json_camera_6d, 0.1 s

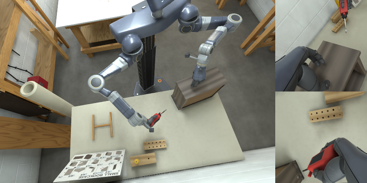R 126 195 1013, 70 -32 64, -15 81 56, 35, tips 16 23 124, 19 73 125, 4 73 126, -13 63 121, -28 87 110. L 398 -74 1023, 8 39 92, 19 -91 37, 44, tips 15 -17 124, 24 -76 126, 6 -77 125, -10 -40 66, -22 -39 60. Base. Camera 2031, -8 -40 -91
{"right": {"position": [0.126, 0.195, 1.013], "rotation": [0.700, 0.487, -0.522, -0.145, 0.813, 0.564], "gripper": 0.035, "thumb": [0.016, 0.023, 0.124], "index": [0.019, 0.073, 0.125], "middle": [0.004, 0.073, 0.126], "ring": [-0.013, 0.063, 0.121], "little": [-0.028, 0.087, 0.110]}, "left": {"position": [0.398, -0.074, 1.023], "rotation": [-0.978, -0.149, 0.145, 0.194, -0.907, 0.374], "gripper": 0.044, "thumb": [0.015, -0.017, 0.124], "index": [0.024, -0.076, 0.126], "middle": [0.006, -0.077, 0.125], "ring": [-0.010, -0.040, 0.066], "little": [-0.022, -0.039, 0.060]}, "base": [0.000, 0.000, 0.000]}

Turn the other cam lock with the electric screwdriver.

{"right": {"position": [0.130, 0.169, 1.023], "rotation": [0.636, 0.601, -0.483, -0.158, 0.715, 0.681], "gripper": 0.020, "thumb": [0.021, 0.072, 0.098], "index": [0.020, 0.039, 0.112], "middle": [0.005, 0.053, 0.118], "ring": [-0.012, 0.064, 0.121], "little": [-0.027, 0.087, 0.110]}, "left": {"position": [0.398, -0.074, 1.023], "rotation": [-0.978, -0.149, 0.145, 0.193, -0.907, 0.375], "gripper": 0.044, "thumb": [0.015, -0.018, 0.125], "index": [0.024, -0.076, 0.126], "middle": [0.006, -0.077, 0.126], "ring": [-0.010, -0.040, 0.066], "little": [-0.021, -0.039, 0.060]}, "base": [0.000, 0.000, 0.000]}
